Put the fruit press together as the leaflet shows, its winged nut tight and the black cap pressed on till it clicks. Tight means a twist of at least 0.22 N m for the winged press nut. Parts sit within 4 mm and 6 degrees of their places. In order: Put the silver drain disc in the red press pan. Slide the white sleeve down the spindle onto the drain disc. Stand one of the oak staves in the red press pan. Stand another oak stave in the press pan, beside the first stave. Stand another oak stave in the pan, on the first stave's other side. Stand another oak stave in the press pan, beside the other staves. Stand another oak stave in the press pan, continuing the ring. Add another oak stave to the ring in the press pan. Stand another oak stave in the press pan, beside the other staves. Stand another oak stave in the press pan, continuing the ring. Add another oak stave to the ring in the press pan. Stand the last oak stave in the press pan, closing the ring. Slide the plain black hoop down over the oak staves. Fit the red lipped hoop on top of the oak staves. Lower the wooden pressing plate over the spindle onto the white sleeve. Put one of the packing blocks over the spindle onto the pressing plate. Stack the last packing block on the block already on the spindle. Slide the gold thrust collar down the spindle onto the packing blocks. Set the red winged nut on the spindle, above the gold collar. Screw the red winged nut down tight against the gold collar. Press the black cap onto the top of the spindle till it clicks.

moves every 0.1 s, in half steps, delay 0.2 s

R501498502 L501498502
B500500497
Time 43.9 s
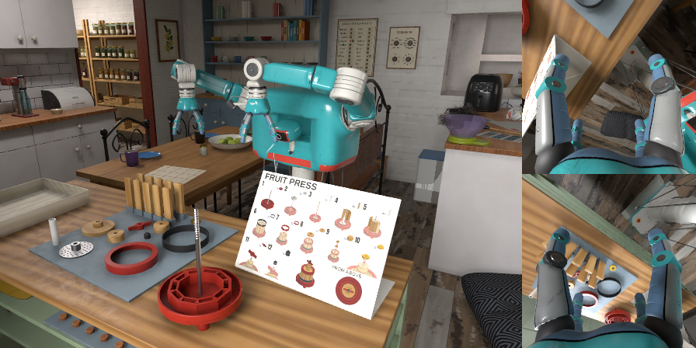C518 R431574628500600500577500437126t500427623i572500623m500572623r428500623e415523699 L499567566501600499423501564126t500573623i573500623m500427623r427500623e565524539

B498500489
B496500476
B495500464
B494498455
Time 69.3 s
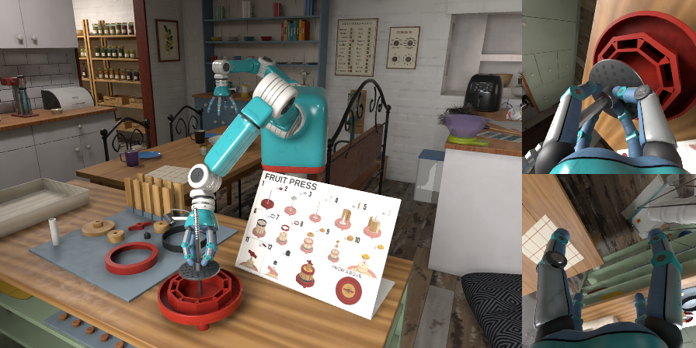C518 R453574737500600500485500401126t500427623i572500623m500572623r428500623e506523787 L463624463498580441433544561023t500516622i521500625m500479625r484500622e511527512

L503532497i490502496r507501497
L503530497i490502496r507501497
L503530497i490502496r507501497
L503530497i490502496r507501497
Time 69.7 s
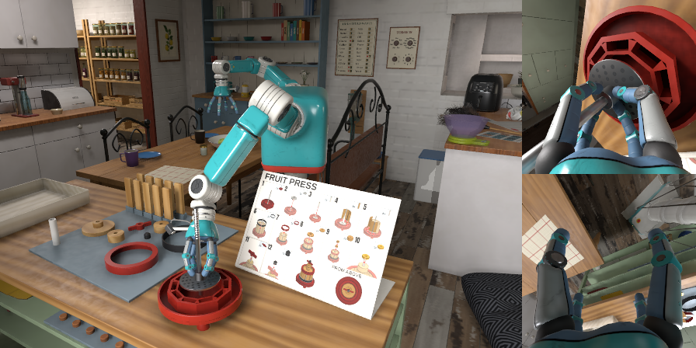C518 R453574737500600500485500401126t500427623i572500623m500572623r428500623e506523787 L463631463498580441433544561023t500516622i521500625m500479625r484500622e508532511

L503528497i490502496r507501497
L503524497i490502496r507501497
L503514497i490502496r507501497
L503504497i490502496r507501497
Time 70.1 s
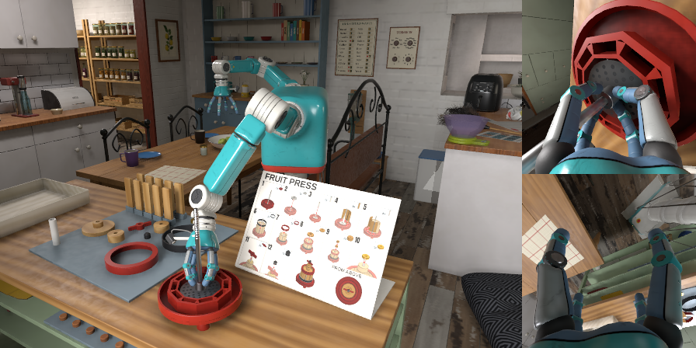C518 R453574737500600500485500401126t500427623i572500623m500572623r428500623e506523787 L463638463498580440433544561023t500516622i521500625m500479625r484500622e505537510

Li490502496m500509497r508501497
Li490502496r508501497
Li490502496r508501497
Lt500491496i484503492m500516493r514502493
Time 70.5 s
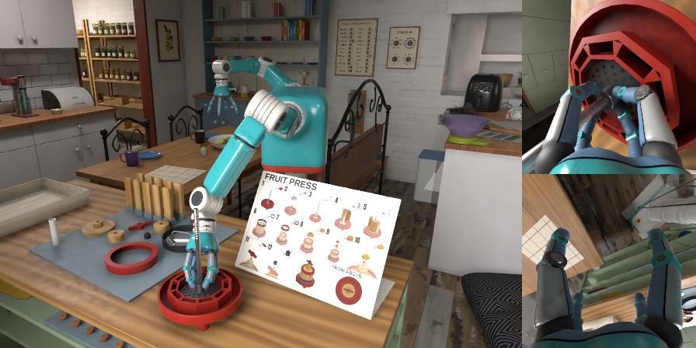C518 R453574737500600500485500401126t500427623i572500623m500572623r428500623e506523787 L463639463498581441433543561023t500516622i521500625m500479625r484500622e505538510

Lt500485492i475503486m500525487r522502487
L503504497t500491496i485502494m500515494r513501494
Lt500499500i499500500m500501500r501500500
Lt500502500i502500500m500498500r498500500
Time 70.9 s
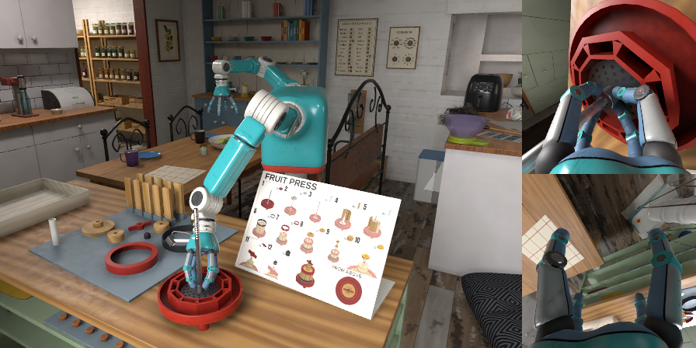C518 R453574737500600500485500401126t500427623i572500623m500572623r428500623e506523787 L463639463498581441433543561022t500515621i520500624m500480625r484500622e505538510

Lt500504500i503500500m500497500r497500500
Lt500505500i504500499m500496499r496500500
Lt500507500i506500499m500494499r493500500
Lt500508501i503500499m500497499r492500501
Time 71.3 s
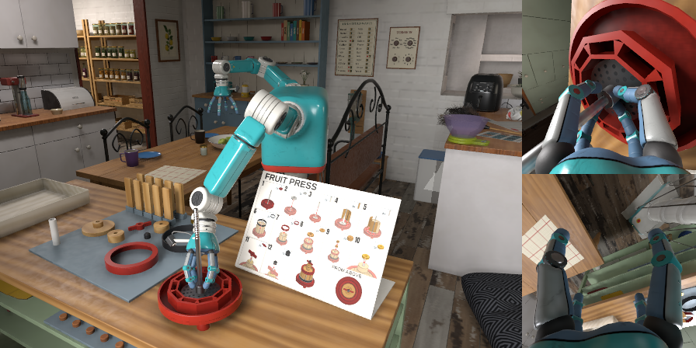C518 R453574737500600500485500401126t500427623i572500623m500572623r428500623e506523787 L463639463498580441433543561027t500518622i523500625m500477625r483500622e505538510

Lt500508501i501500499m500499499r490500501
Lt500508502i499500499m500501499r490500502
Lt500508502r489500502
Lt500507502i499500500m500501499r489500502
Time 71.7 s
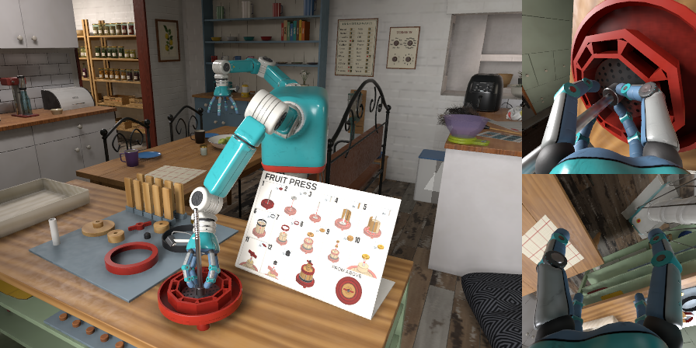C518 R453574737500600500485500401126t500427623i572500623m500572623r428500623e506523787 L463638462498580440433544560035t500523622i526500624m500474624r480500622e505538510

Lt500507502r489500502
Lt500506501r489500502
Lr489500502
L502500513r489500502
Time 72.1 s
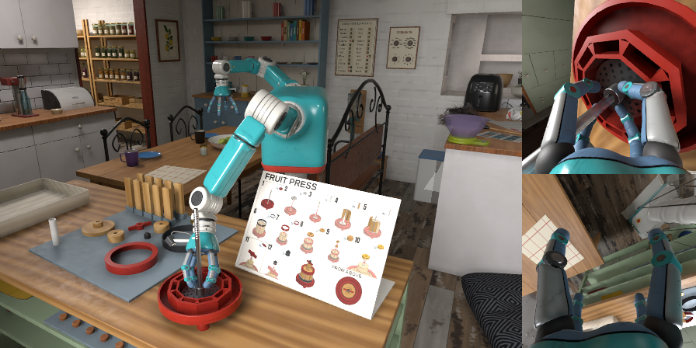C518 R453574737500600500485500401126t500427623i572500623m500572623r428500623e506523787 L463638462498580440433544560038t500527624i525500623m500475623r477500622e505538510

L504482524r489500502
L503462534500500500500t500500501r493500501
L503442540t500494498i494500498m500505498r505500498
L502426538t500487496i486500494m500513495r518500494
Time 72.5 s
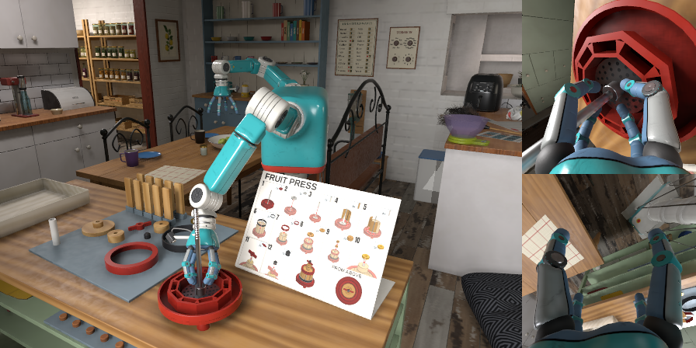C518 R453574737500600500485500401126t500427623i572500623m500572623r428500623e506523787 L463636465499580440433544560042t500531624i525500623m500475623r473500624e506536510

L501412525t500484493i479500490m500520491r526500489
L500402515t500500501i505500502m500496502r498500501
L500400506t500506503e544450521
L499398502
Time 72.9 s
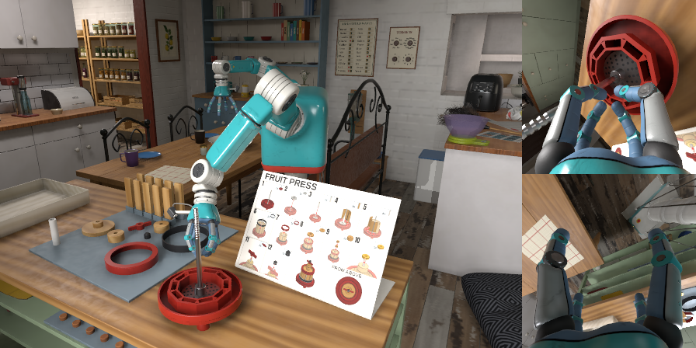C518 R453574737500600500485500401126t500427623i572500623m500572623r428500623e506523786 L463622471498580440433544560019t500519620i513500619m500486619r485500619e512525513

L500400500i507500502
L500400500
L500400500
L502408501m500499500
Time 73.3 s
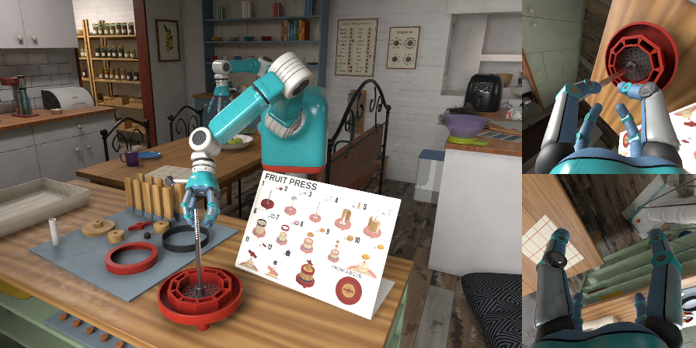C518 R453574737500600500485500401126t500427623i572500623m500572623r428500623e506523787 L463600472498580440433544560034t500524623i524500623m500477623r476500623e521514518

L502426501
L501450498
L501476498
hold
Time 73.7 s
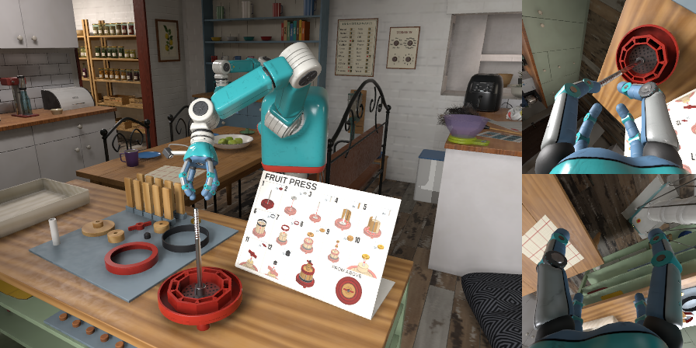C518 R453574737500600500485500401126t500427623i572500623m500572623r428500623e506523787 L463580472498580440433544560036t500525623i525500623m500475623r475500623e527508523

hold
hold
hold
hold
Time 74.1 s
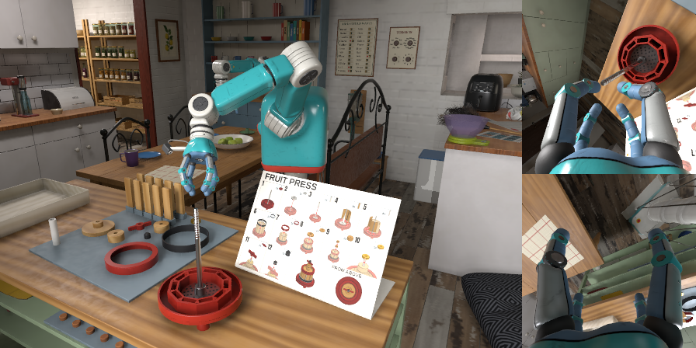C518 R453574737500600500485500401126t500427623i572500623m500572623r428500623e506523787 L463579472499580440433544560036t500525623i525500623m500475623r475500623e528508524

hold
B503500498
B512500489
B526499475
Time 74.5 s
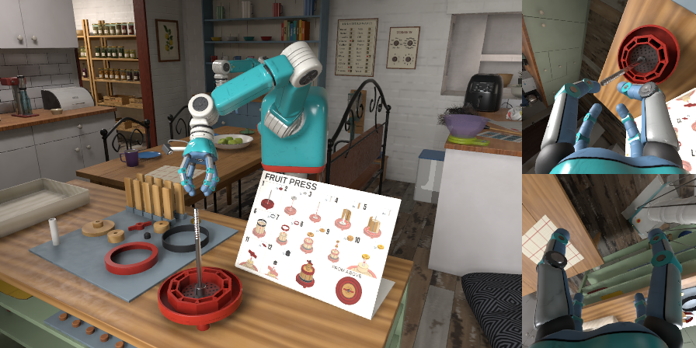C518 R453574737500600500485500401126t500427623i572500623m500572623r428500623e506523787 L463579472499580440433544560036t500525623i525500623m500475623r475500623e528508524

L489500501 B539498456
R490502506 B549497443
R499500504 B556497434
L500498500 B558495432
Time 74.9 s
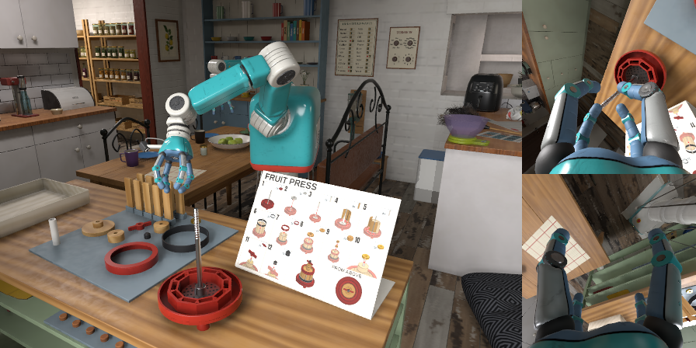C518 R445573744500600500479500402126t500427623i572500623m500572623r428500623e502523790 L440579479495580441437543564036t500525623i525500623m500475623r475500623e512508527

B557494438
B553493448
B543492462
R502496499 L505498497 B530491482
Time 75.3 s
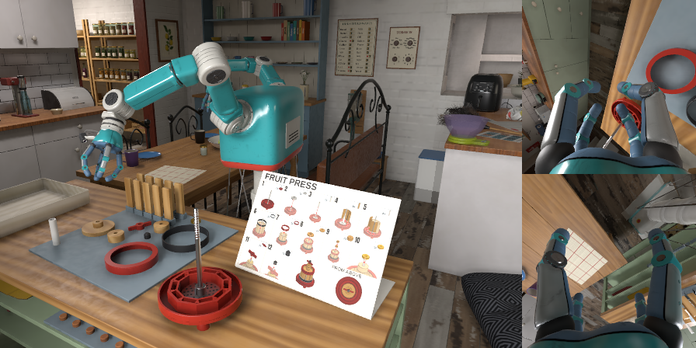C518 R440573761500600500464500407126t500427623i572500623m500572623r428500623e503523798 L392579500486580442448543573036t500525623i525500623m500475623r475500623e466508537

R506494493 L513496491 B516490508
hold
hold
hold
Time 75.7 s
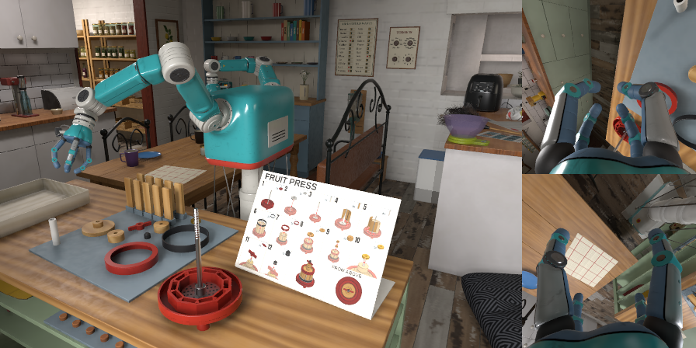C518 R437574772500600499454500411126t500427623i572500623m500572623r428500623e505523802 L362579518480580444456544578036t500525623i525500623m500475623r475500623e440508546

hold
hold
hold
hold
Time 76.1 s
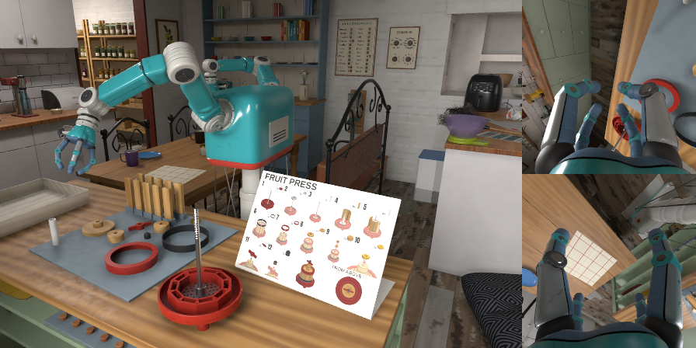C518 R435574771500600500456500410126t500427623i572500623m500572623r428500623e501523803 L366579516481580443454544577036t500525623i525500623m500475623r475500623e443508546

hold
hold
L482518512509500496500 B500500500
L465540521521500493500
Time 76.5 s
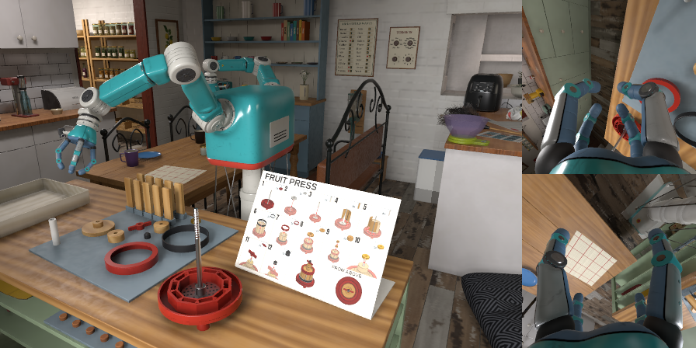C518 R436574771500600500456500410126t500427623i572500623m500572623r428500623e501523803 L367579515481580443454544577036t500525623i525500623m500475623r475500623e444508546

L448558529527500491500
L440566535530498490500
L437570538532498488500
L435570538534500489500
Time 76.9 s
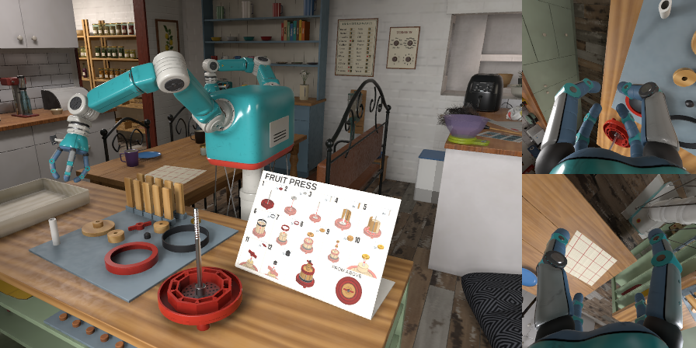C518 R436574771500600500456500410126t500427623i572500623m500572623r428500623e501523803 L358589520485589456456534583036t500525623i525500623m500475623r475500623e436514543

L438570536534500489500
L440570537534500489500
L440572537532500488500
L443572534532500490500
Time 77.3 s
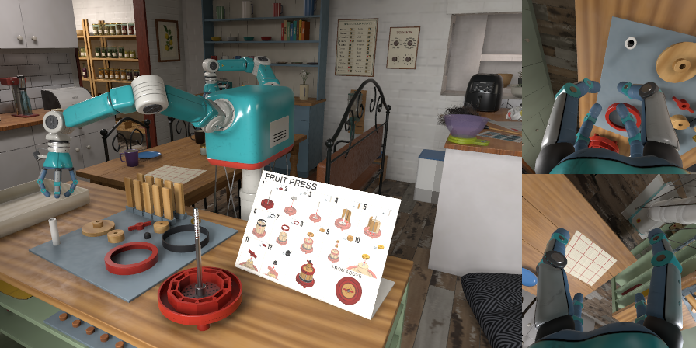C518 R436574771500600500456500410126t500427623i572500623m500572623r428500623e501523803 L344604529494598480457515589036t500525623i525500623m500475623r475500623e419530540

L460566522521498493500
L483554510509498498500
L495530503502500501500
L501508498
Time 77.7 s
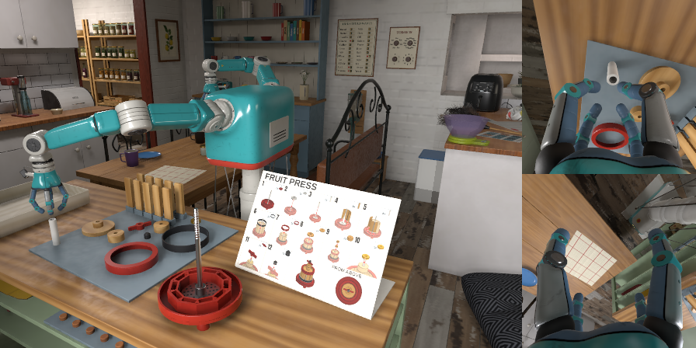C518 R435574771500600500456500410126t500427623i572500623m500572623r428500623e501523803 L334620536501600499458501591036t500525623i525500623m500475623r475500623e404548545

hold
hold
hold
hold
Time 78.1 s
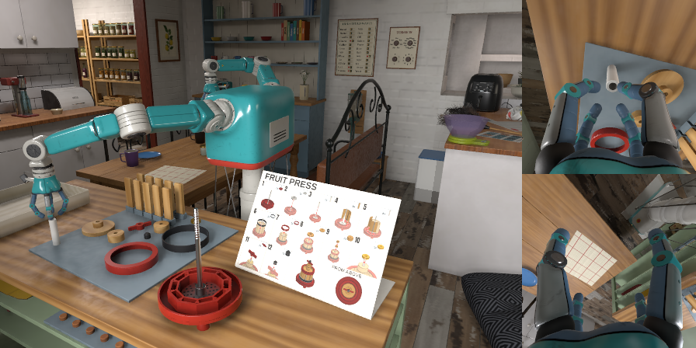C518 R436574771500600500456500410126t500427623i572500623m500572623r428500623e501523803 L333622536500600500458500591036t500525623i525500623m500475623r475500623e403551546

hold
hold
hold
hold
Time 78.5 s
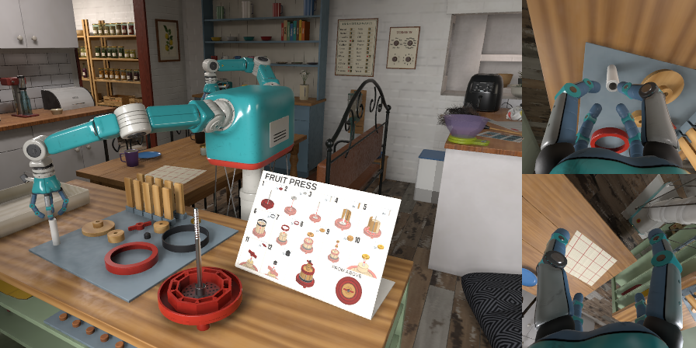C518 R436574771500600500456500410126t500427623i572500623m500572623r428500623e501523803 L333622536500600500458500591036t500525623i525500623m500475623r475500623e403550546

L495506509
L491518516
L494528513502500501500
L499532504
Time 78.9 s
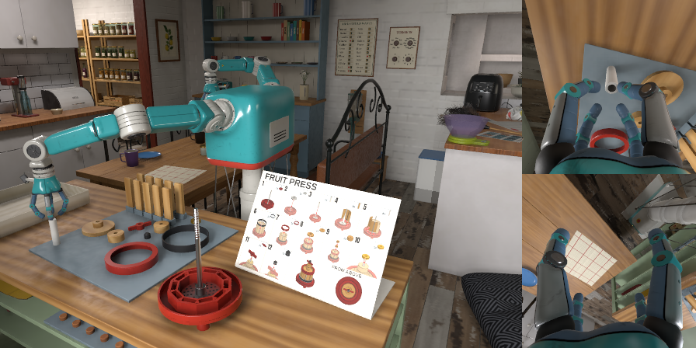C518 R436574771500600500456500410126t500427623i572500623m500572623r428500623e501523803 L333623537500600500458500591036t500525623i525500623m500475623r475500623e403551546

L502530501
L502522499
L501510498
hold
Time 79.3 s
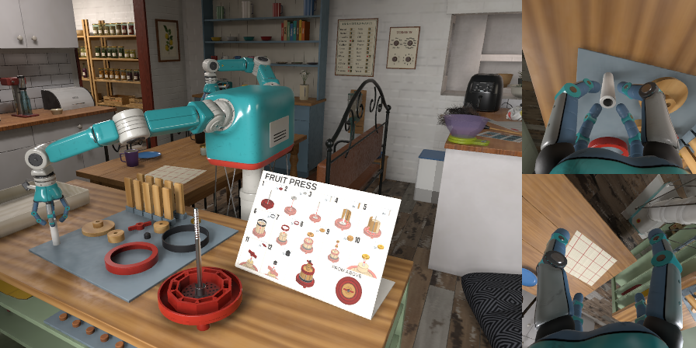C518 R436574771500600500456500410126t500427623i572500623m500572623r428500623e501523803 L332630538500600501458499591036t500525623i525500623m500475623r475500623e401555547

hold
Lt500495500i495500500m500504500r504500500
Li494500500m500505500
Lt500495500m500505500r505500500
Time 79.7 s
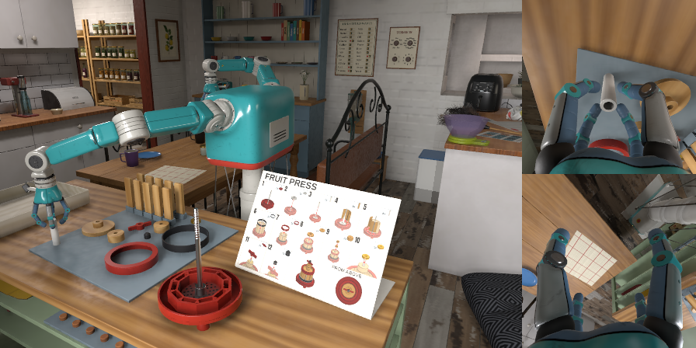C518 R436574771500600500456500410126t500427623i572500623m500572623r428500623e501523803 L332631538500600501458499591036t500525623i525500623m500475623r475500623e401556547

Lt500495500i494500500m500505500r505500500
Lt500495500i494500500m500505500r505500500
Lt500495500i494500500m500505500r505500500
Lt500495500i494500499m500505500r505500500
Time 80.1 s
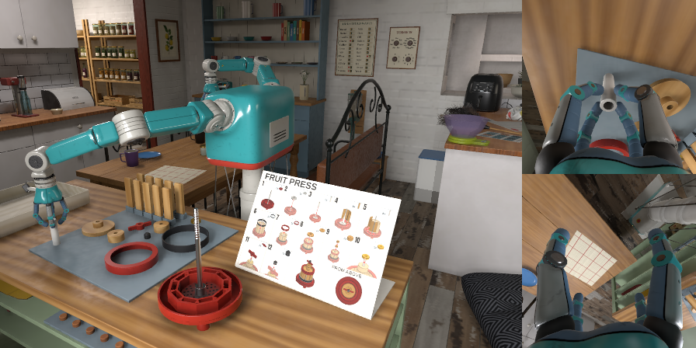C518 R436574771500600500456500410126t500427623i572500623m500572623r428500623e501523803 L332631538500600501458499591023t500518623i518500624m500481623r481500623e401556547

Lt500495500r505500500
Lt500497498i495500497m500505497r504500498
Lt500494496i490500495m500510495r509500495
Lt500491494i485500492m500515492r513500492
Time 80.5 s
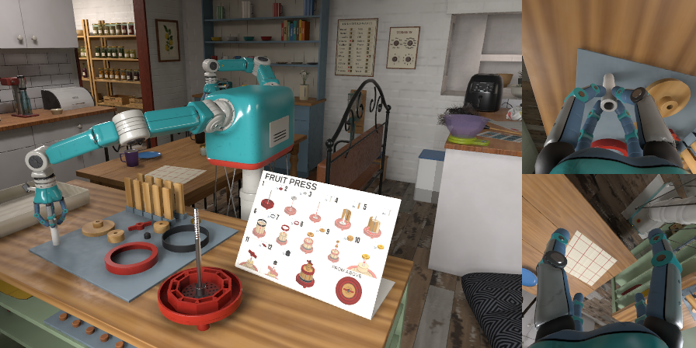C518 R436574771500600500456500410126t500427623i572500623m500572623r428500623e501523803 L332631538500600501458499591017t500515624i515500624m500483624r484500624e401556547

Lm500514493
Lr512500494
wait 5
L502494501
L502478501
L500458500
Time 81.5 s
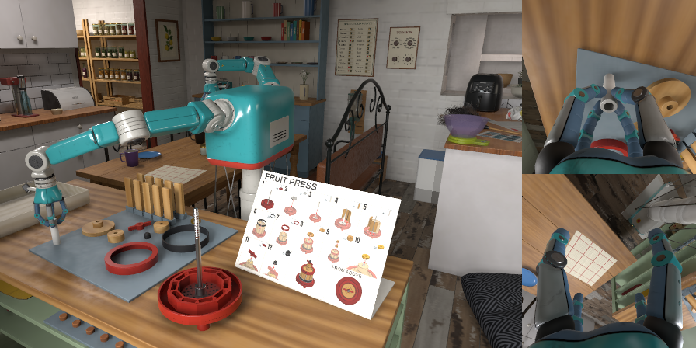C518 R436574771500600500456500410126t500427623i572500623m500572623r428500623e501523803 L332631538500600501458499591015t500514623i514500623m500485623r485500622e401556547

L501440498
L502428499
L508412502
L511398505
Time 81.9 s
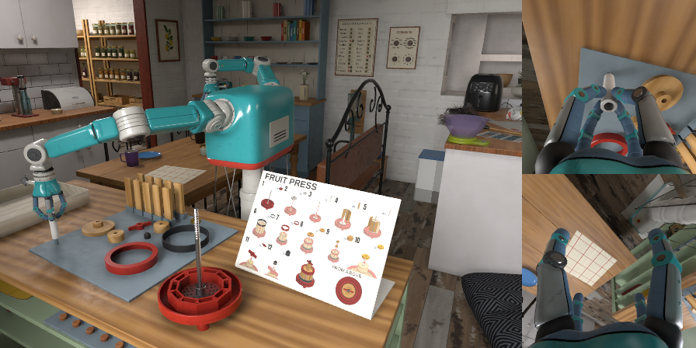C518 R436574771500600500456500410126t500427623i572500623m500572623r428500623e501523803 L332626538500600500458500591015t500514623i514500623m500485623r485500622e402552547

L513394506
L512392508
L512394508
L511398505
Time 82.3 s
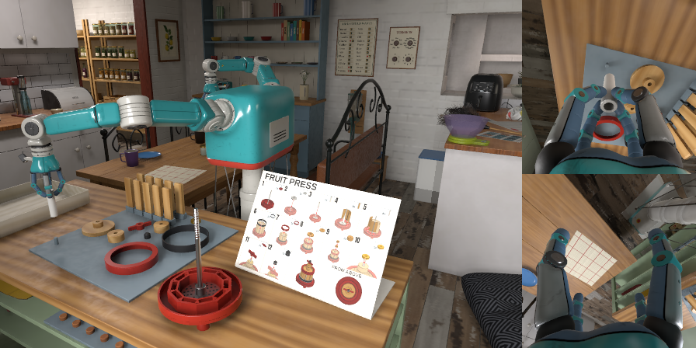C518 R436574771500600500456500410126t500427623i572500623m500572623r428500623e501523803 L334606539500600500458500591015t500514623i514500623m500485623r485500622e406542545

L510410503
L510432503
L506462502
hold
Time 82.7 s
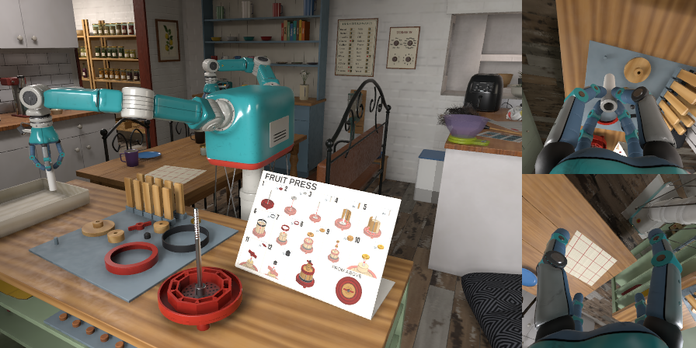C518 R436574771500600500456500410126t500427623i572500623m500572623r428500623e501523803 L336582540500600500458499591015t500514623i514500623m500485623r485500622e408536545

hold
hold
B499500501
B492500507
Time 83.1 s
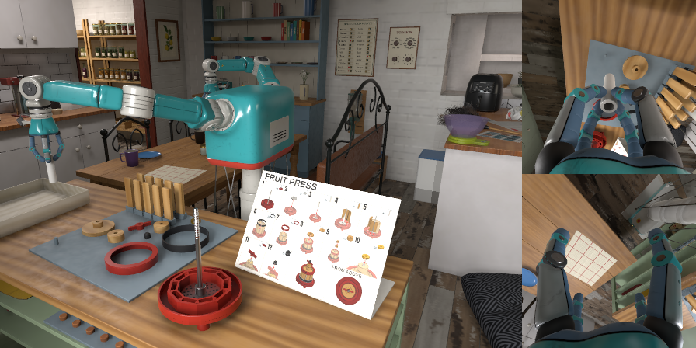C518 R436574771500600500456500410126t500427623i572500623m500572623r428500623e501523803 L337578541500600500458500591015t500514623i514500623m500485623r485500622e408536545

B480500519
L510494494 B466499532
R510492493 B454500543
L510494494 B446501551
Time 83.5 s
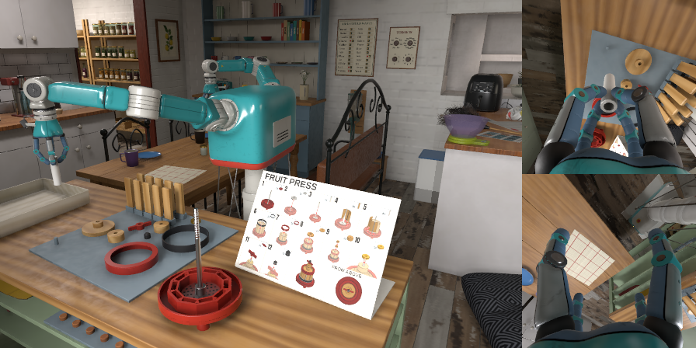C518 R436574767501600499459500409126t500427623i572500623m500572623r428500623e502523801 L346578534500600500455500589015t500514623i514500623m500485623r485500622e415536541

L502498499 B442501560
R498500499 L501500498 B443501565
R498500499 B447501565
B455502560
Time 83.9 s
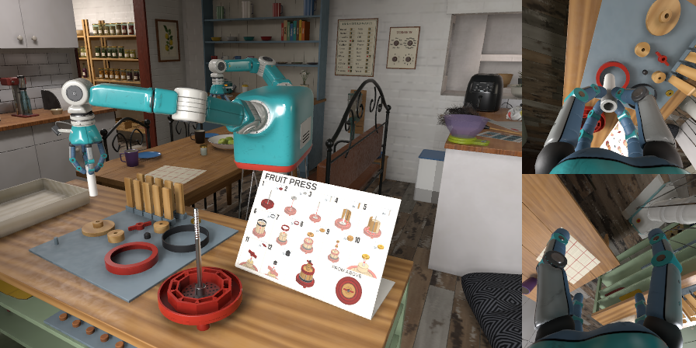C518 R448573751500600500471500404126t500427623i572500623m500572623r428500623e507523794 L386578508500600500444500583015t500514623i514500623m500485623r485500622e451536526

B467503553
L493500502 B481503542
L491500502
R497500503
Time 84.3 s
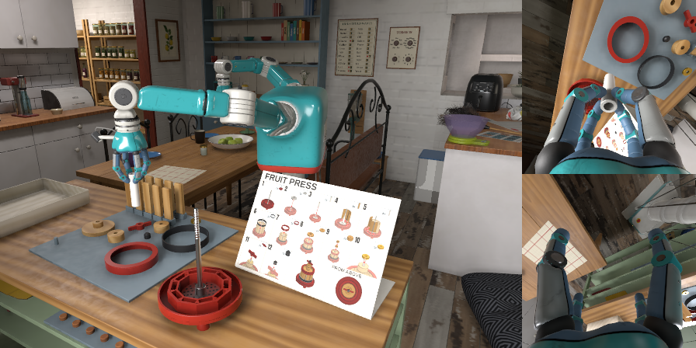C518 R455573738500600500481500402126t500427623i572500623m500572623r428500623e509523787 L420578490499600500436499576015t500514623i514500623m500485623r485500622e484535514

L496496505
hold
hold
hold
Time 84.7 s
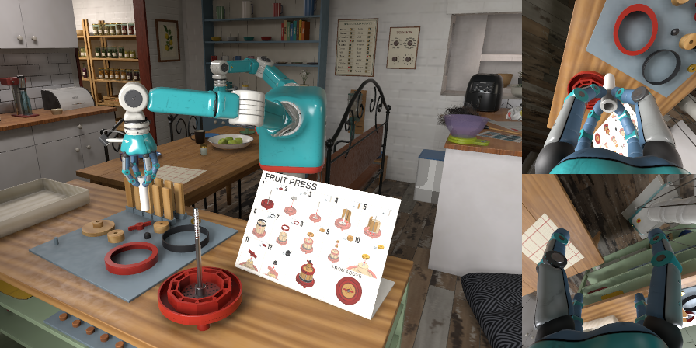C518 R451574736500600500485500401126t500427623i572500623m500572623r428500623e505523785 L425578487500600500433500574015t500514623i514500623m500485623r485500622e492536512

hold
hold
hold
hold
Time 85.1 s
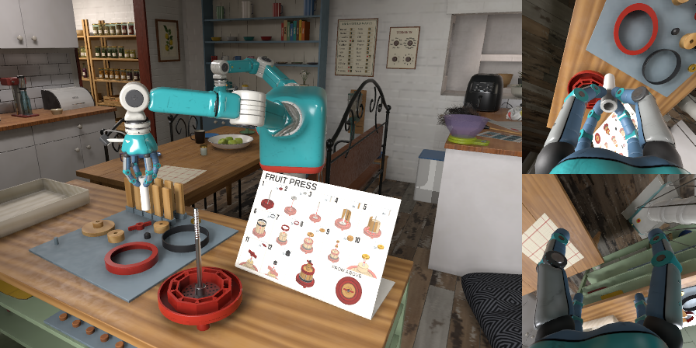C518 R452574736500600500485500401126t500427623i572500623m500572623r428500623e505523785 L425578487500600500433500574015t500514623i514500623m500485623r485500622e493536512

L525486484500490500500 B500500500
L550476471500480500500
L575466457500474500500
L585460451500470500500
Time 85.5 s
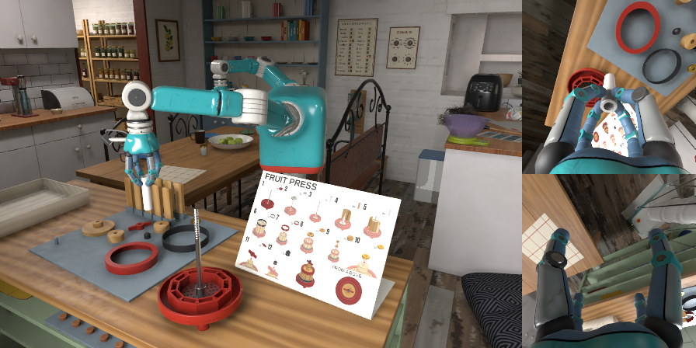C518 R452574736500600500485500401126t500427623i572500623m500572623r428500623e505523785 L429577484500600500429500571015t500514623i514500623m500485623r485500622e494535511

L588458448500468500500
L588460448500468500500
L588460448500468500500
L585462449501468498500
